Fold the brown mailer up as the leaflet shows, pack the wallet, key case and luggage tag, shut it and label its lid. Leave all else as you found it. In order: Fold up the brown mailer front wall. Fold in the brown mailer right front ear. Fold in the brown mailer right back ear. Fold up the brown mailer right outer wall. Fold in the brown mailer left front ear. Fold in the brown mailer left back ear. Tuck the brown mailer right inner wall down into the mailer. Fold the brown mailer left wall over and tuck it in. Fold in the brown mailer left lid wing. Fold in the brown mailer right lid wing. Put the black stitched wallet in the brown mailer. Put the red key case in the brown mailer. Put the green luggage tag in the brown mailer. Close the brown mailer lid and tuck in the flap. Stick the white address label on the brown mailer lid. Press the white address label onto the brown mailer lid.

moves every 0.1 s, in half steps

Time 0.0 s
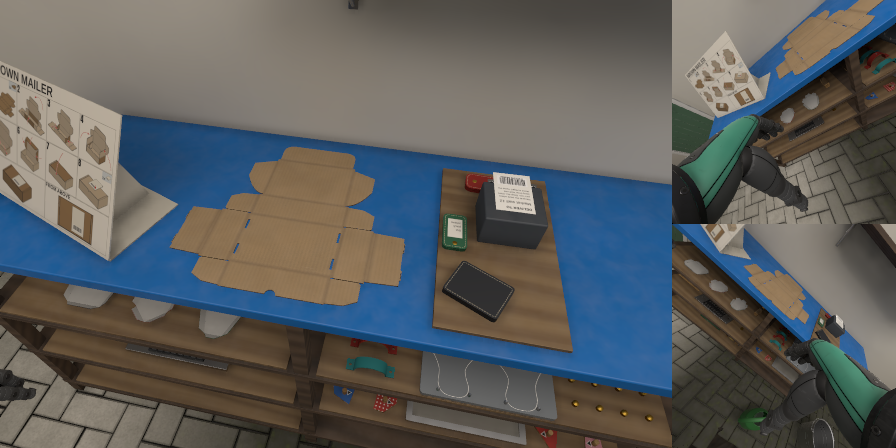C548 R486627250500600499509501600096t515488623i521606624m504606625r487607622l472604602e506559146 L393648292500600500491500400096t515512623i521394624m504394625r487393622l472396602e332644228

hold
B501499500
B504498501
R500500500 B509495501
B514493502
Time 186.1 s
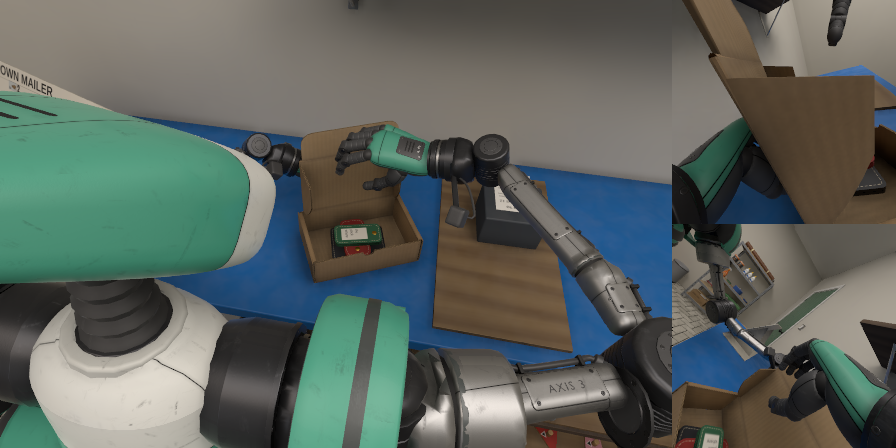C548 R507623391443574535424436510042t515517624i521574625m504574625r487575622l473577609e581607296 L505666415545586476413536468050t515486624i521421625m504421625r487420622l473418609e404650363

R497462508505508526500t500502500i500499500m500499500
R497462508505508526500i500501500m500501500
R500460509506510528500
R501460511507512530500
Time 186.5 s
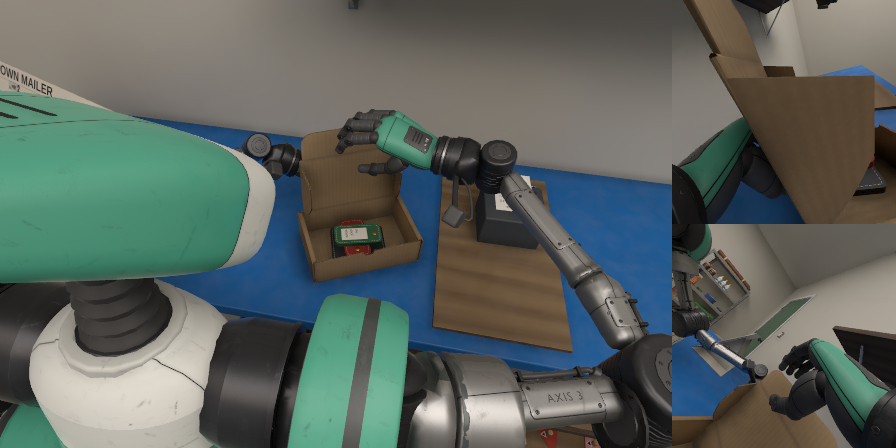C548 R506616392434563541435425512039t515520624i521573625m504574625r487575622l473577609e581613294 L505666415545586476413536468050t515486624i521421625m504421625r487420622l473418609e404650363

R501456517509512533500
R498456525509514538500
R500462533509516540500e465596519
R498470538509514540500e453604526
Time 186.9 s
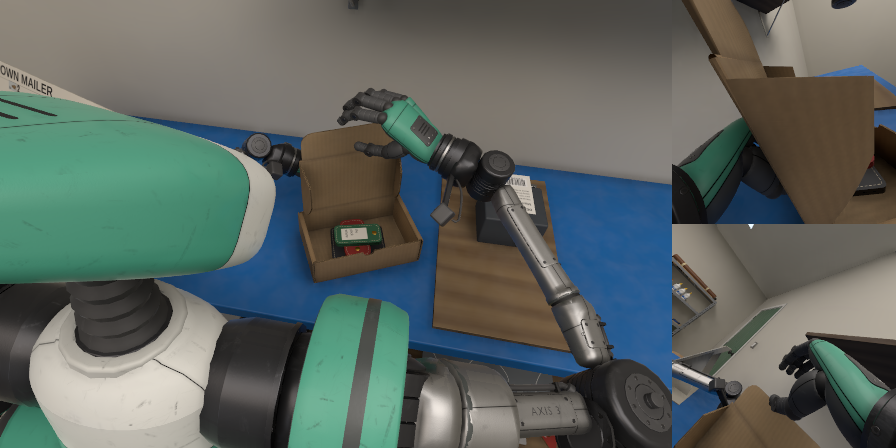C548 R506606398425541552459410512040t515519624i521574625m504575625r487575622l473577609e577628296 L505666415545586476413536468050t515486624i521421625m504421625r487420622l473418609e404650363

R498482543509514540500e438608533
R495490546509514538500e426606536
R493498547505512531500e425588539
R492502545504508522500e435564541
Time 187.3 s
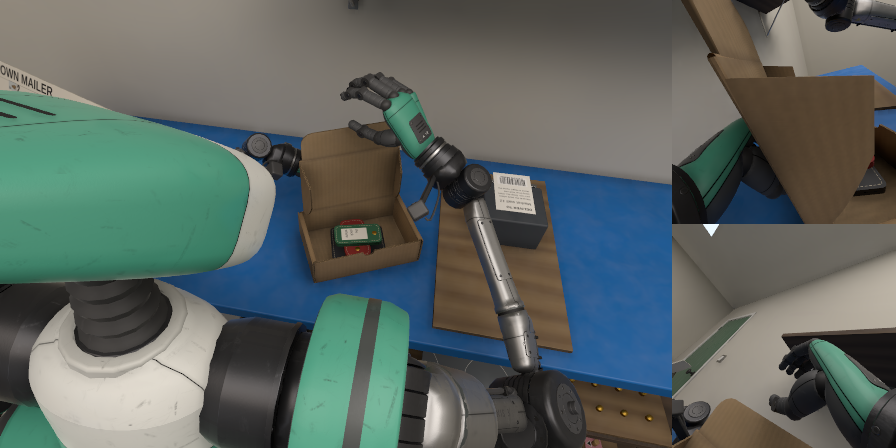C548 R505603407423518561484402510040t515519624i521574625m504575625r487575622l473577609e563648303 L505666415545586476413536468050t515486624i521421625m504421625r487420622l473418609e404650363

R494500529e460534527
R495500513502502504500e484512512
hold
R499500498
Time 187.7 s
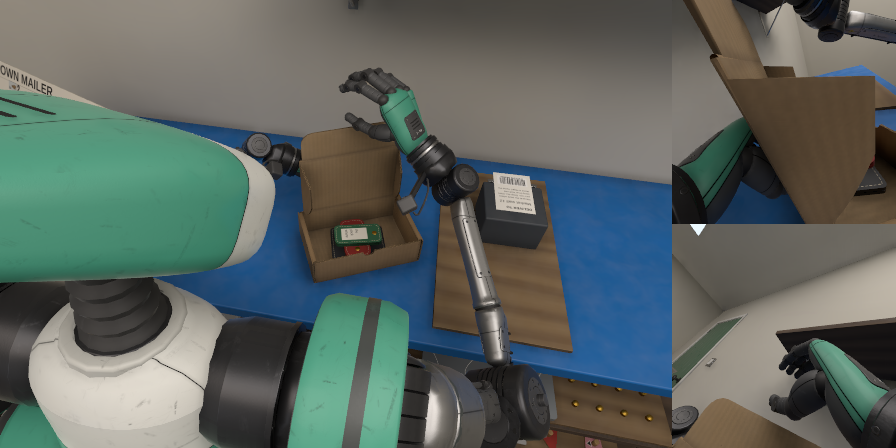C548 R505602411423514562489401509040t515519624i521574625m504575625r487575622l473577609e558653307 L505666415545586476413536468050t515486624i521421625m504421625r487420622l473418609e404650363

hold
hold
R494512520e480514518
R490524535e458526533
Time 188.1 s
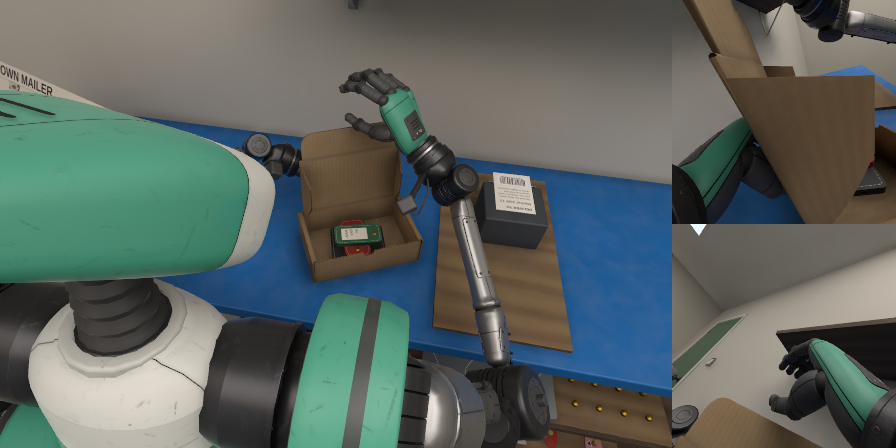C548 R505603412423514562489401509040t515519624i521574625m504575625r487575622l473577609e557653307 L505666415545586476413536468050t515486624i521421625m504421625r487420622l473418609e404650363

R492526521e456530520
R502518490e471526489
R508516465e483526468
R509520458
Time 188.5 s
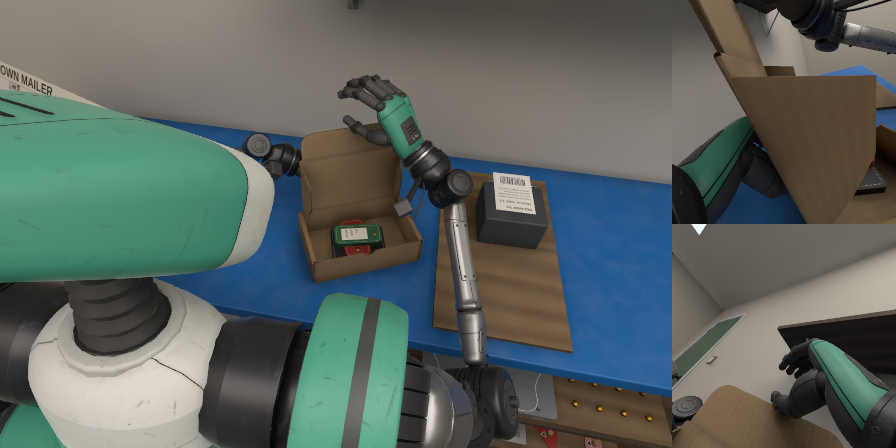C548 R504607413423514562489401508035t515524624i521574625m504575625r487575622l473577609e550659308 L504666415545586476413536468050t515486624i521421625m504421625r487420622l473418609e404650363

R512524459t500493501
R512528459t500492501
R512536455t500488501
R512544455t500482502
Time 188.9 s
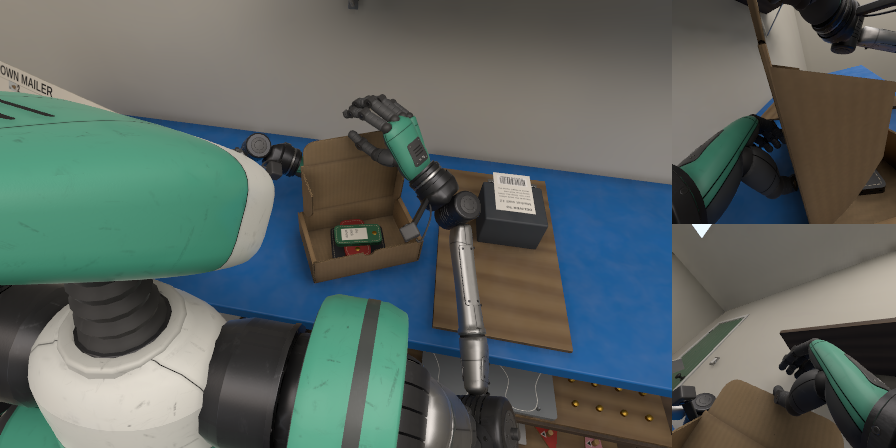C548 R507611404423513563489401508025t515534621i521574625m504575625r487575622l473577609e549662299 L504666414545586476413537468050t515486624i521421625m504421625r487420622l473418609e404650363

R510550460t500476503
R509556472497500497500t499470505e472520458
R511554491489500490500t499463505e496504471
R513538505482500480500t499475502i500501500m500501500r500501500l500501500
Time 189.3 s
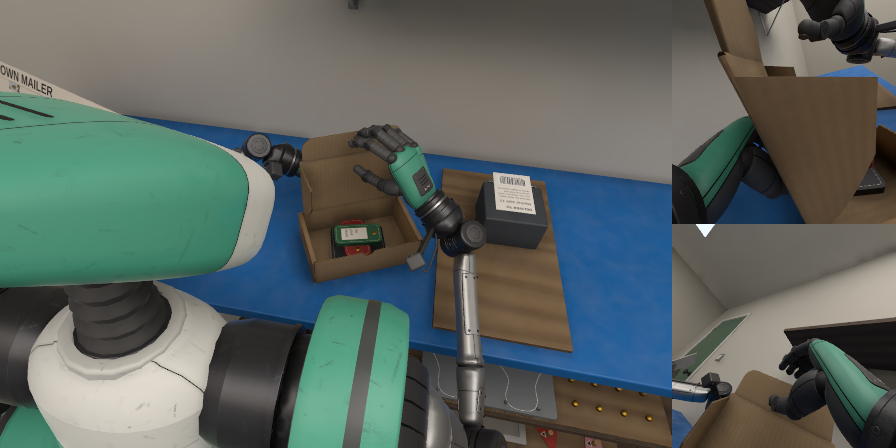C548 R509621398424517563487401511047t515513625i521574625m504575625r487575622l473577609e546665290 L505666415545586476413536468050t515486624i521421625m504421625r487420622l473418609e404650363

R507512506476498471500t500501500i500503500m500502500r500503500l500503500
R496498506474500468500t500506500i500506500m500505500r500506500l500505500
R488492508474500468500t500506500
R487494510474500468500t500501500i500504500m500505500r500505500l500504500
